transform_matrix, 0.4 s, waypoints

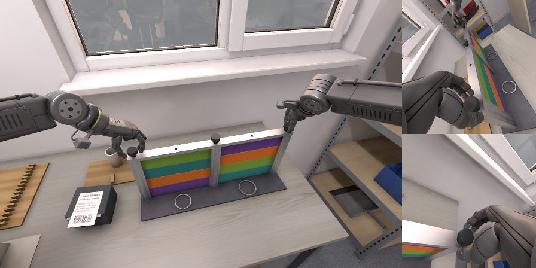R 631 -301 258, 0 0 -100, 97 -26 0, 33, tips 11 17 104, 20 62 106, 5 63 105, -8 34 51, -19 34 45. L 526 189 259, 0 0 -100, -50 87 0, 33, tips 16 -17 105, 20 -63 105, 4 -62 105, -8 -35 50, -18 -33 46. Base. Head -1 41. Camera 137 -2 665, 75 -1 -66, -2 -100 0
right matrix: 0.259 0.966 0.000 0.631 0.966 -0.259 -0.002 -0.301 -0.002 0.001 -1.000 0.258; gripper: 0.033; thumb: 0.011 0.017 0.104; index: 0.020 0.062 0.106; middle: 0.005 0.063 0.105; ring: -0.008 0.034 0.051; little: -0.019 0.034 0.045
left matrix: -0.867 -0.498 0.002 0.526 -0.498 0.867 0.000 0.189 -0.002 -0.002 -1.000 0.259; gripper: 0.033; thumb: 0.016 -0.017 0.105; index: 0.020 -0.063 0.105; middle: 0.004 -0.062 0.105; ring: -0.008 -0.035 0.050; little: -0.018 -0.033 0.046
base: 0.000 0.000 0.000
head: -0.018 0.722

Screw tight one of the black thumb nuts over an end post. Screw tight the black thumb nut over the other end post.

right matrix: 0.257 0.966 0.000 0.633 0.966 -0.257 -0.001 -0.301 -0.001 0.000 -1.000 0.258; thumb: 0.013 0.016 0.104; middle: 0.005 0.061 0.105; ring: -0.008 0.034 0.054; little: -0.018 0.033 0.049
left matrix: -0.866 -0.500 0.002 0.528 -0.500 0.866 -0.002 0.191 -0.001 -0.003 -1.000 0.259; thumb: 0.013 -0.016 0.104; index: 0.020 -0.062 0.105; middle: 0.005 -0.062 0.105; ring: -0.008 -0.033 0.055; little: -0.018 -0.033 0.048
base: 0.000 0.000 -0.001
